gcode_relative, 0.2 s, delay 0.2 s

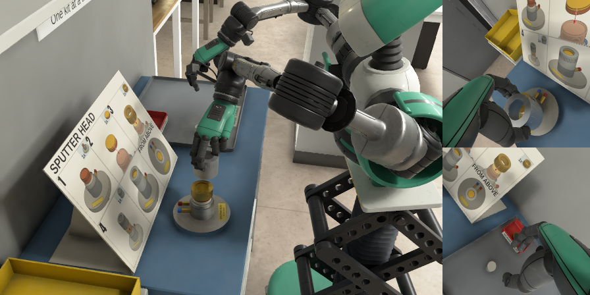R 469 -229 1019, 1 0 -100, 96 26 1, 46, tips 15 17 125, 24 77 125, 7 77 125, -10 41 66, -21 39 60. L 451 98 1002, 1 -1 -100, -40 -92 1, 52, tips 16 -15 124, 24 -83 125, 6 -82 125, -10 -43 56, -22 -42 51. Base. Camera 417 956 1643, 0 -81 -58, -100 -3 3

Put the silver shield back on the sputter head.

T1 G91 G1 X0.0 Y0.0 Z0.0 A0.0 B0.0 C0.0 S45.9
T2 G91 G1 X2.6 Y12.2 Z-0.7 A-0.2 B-0.2 C9.9 S37.0
